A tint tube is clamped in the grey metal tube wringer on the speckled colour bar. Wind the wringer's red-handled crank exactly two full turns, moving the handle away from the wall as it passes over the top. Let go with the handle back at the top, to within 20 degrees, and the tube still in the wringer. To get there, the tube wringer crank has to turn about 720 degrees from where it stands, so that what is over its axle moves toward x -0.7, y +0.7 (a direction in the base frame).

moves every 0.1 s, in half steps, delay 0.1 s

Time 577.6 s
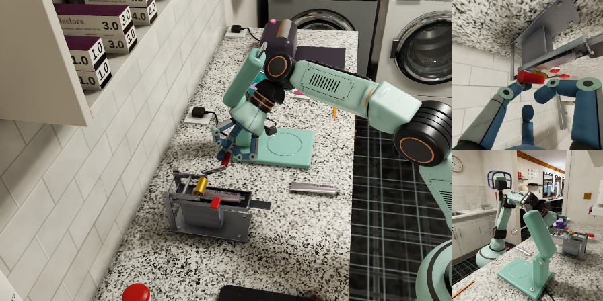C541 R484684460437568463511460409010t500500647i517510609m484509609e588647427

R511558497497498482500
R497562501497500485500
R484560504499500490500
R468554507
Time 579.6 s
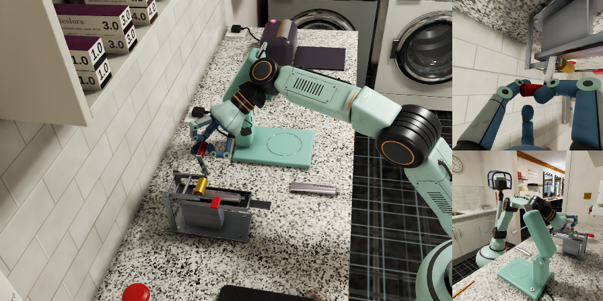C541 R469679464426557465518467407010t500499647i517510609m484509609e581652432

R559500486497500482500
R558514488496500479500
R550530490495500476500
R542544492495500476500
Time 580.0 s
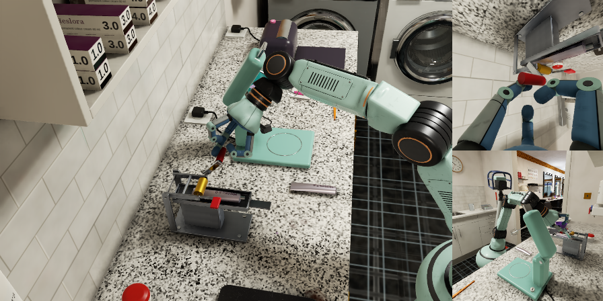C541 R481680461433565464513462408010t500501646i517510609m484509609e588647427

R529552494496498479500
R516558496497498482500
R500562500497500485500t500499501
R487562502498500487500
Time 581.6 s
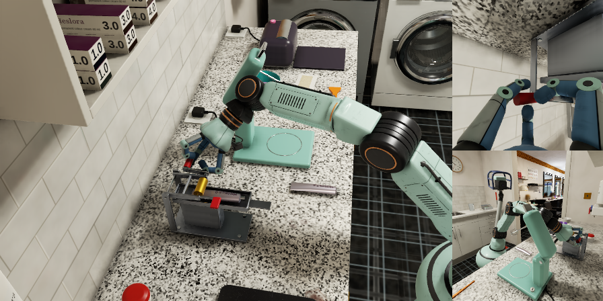C541 R460694465428560464517465408011t500497648i517510609m484509609e574660436

R516444496501500510500t500502499
R525454494t500503498
R526466495t500504498
R527474493501500498500
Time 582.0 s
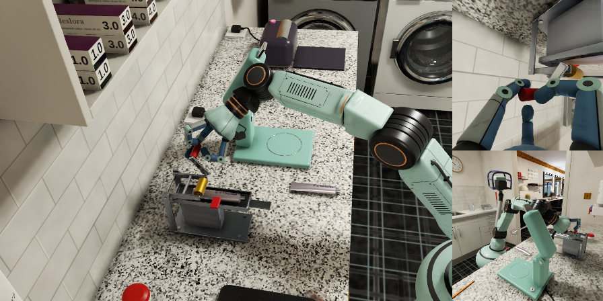C541 R464683465425556465519467407011t500498647i517510609m484509609e579655434

R524484495
R519490495499500497500t500503499
R511496497
hold
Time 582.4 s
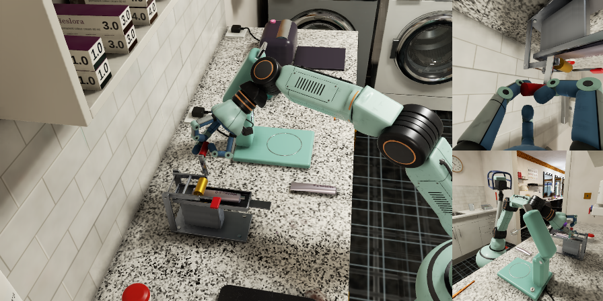C541 R468679464425557465518467408010t500500647i517510609m484509609e582652432

Rt500502499
hold
hold
R503486499
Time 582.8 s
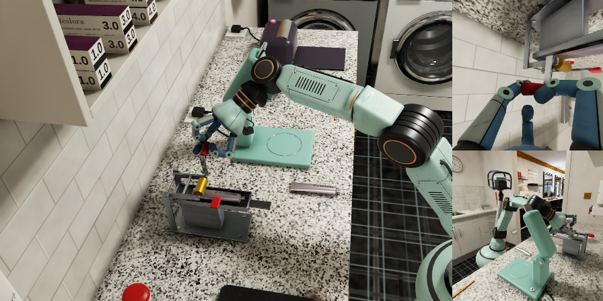C541 R468679464426557465518467408010t500500646i517510609m484509609e582652431

R507466500
R516446496499502497500
R526432495500502496500t500499501
R540430491500500493500
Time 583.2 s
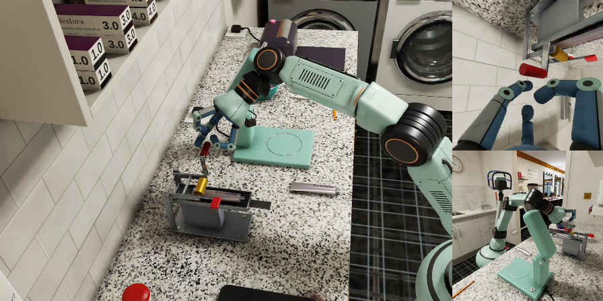C541 R471671463426558465517466407011t500502646i517510609m484509609e583651431

R554438490497500489500
R564450486498500487500t500499500
R568462486498500487500
R562474485498498487500
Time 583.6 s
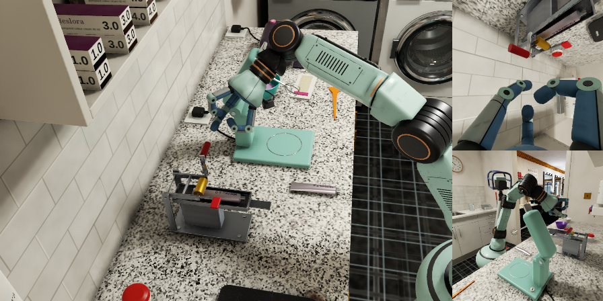C541 R483659460431563465514464408010t500500647i517510609m484509609e588647429

R553484489497498489500
R534492494
R515496497499500497500
hold
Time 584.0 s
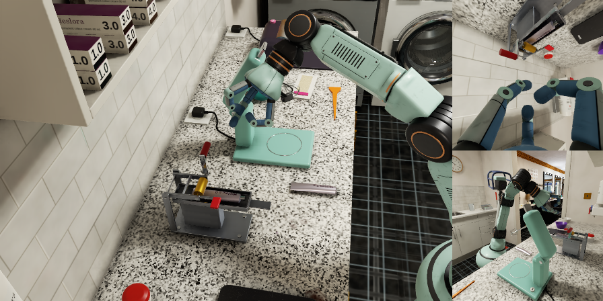C541 R493655458434566464512462408010t500500647i517510609m484509609e594644426

hold
hold
Rt500495502i501500505m499501505
Rt500473508i510505523m490506523
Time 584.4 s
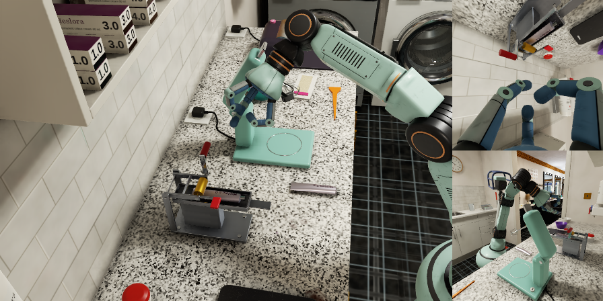C541 R493655458435567464512462408010t500500647i517510609m484510609e594643426

Rt500448507i531518537m468518537
Rt500432499i545526531m454526531
Ri541524515m459523515
Rt500468492
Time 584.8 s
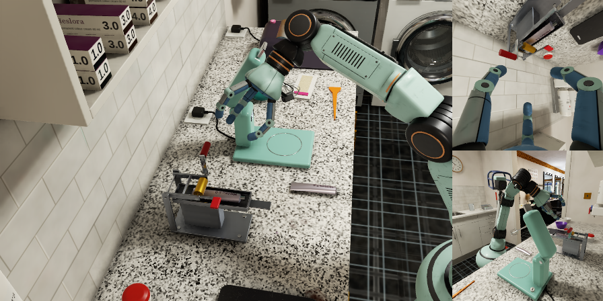C541 R493655458435567464512462408105t500439653i552530647m448530648e594644426

Ri513507498m488507498
Rm494504499
hold
Ri501501500
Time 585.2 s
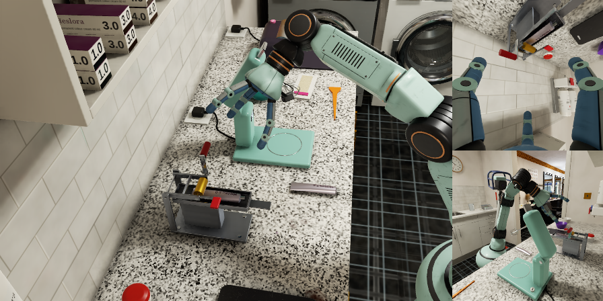C541 R493655458435566464512462408142t500419647i571540646m429541647e594644426

hold
hold
hold
hold
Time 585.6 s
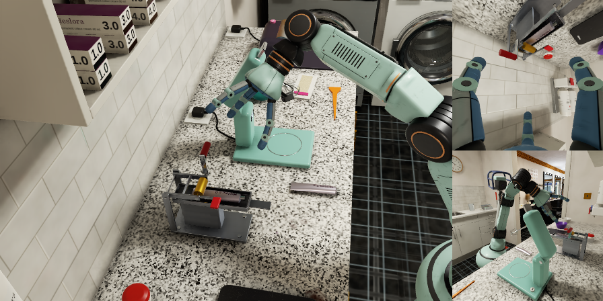C541 R493655458435566464512462408142t500418647i571541646m429541647e594644426

hold
hold
hold
hold
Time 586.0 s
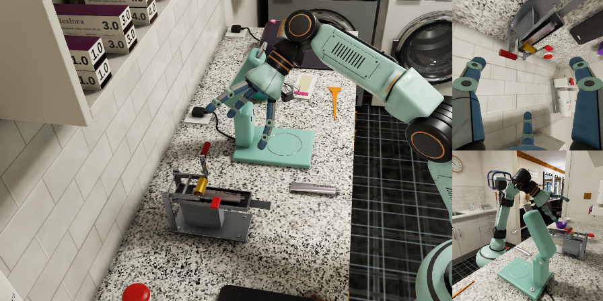C541 R493655458435566464512462408142t500418647i571541647m429541647e594644426

hold
hold
hold
hold
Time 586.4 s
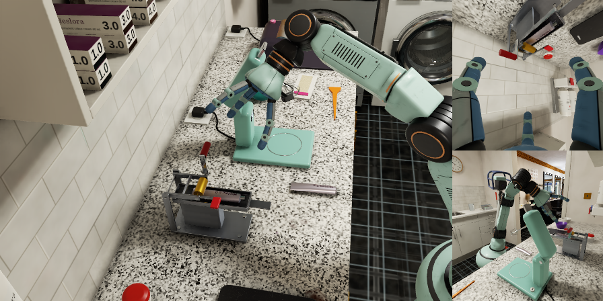C541 R493655458435566464512462408142t500418647i571541647m429541647e594644426

done
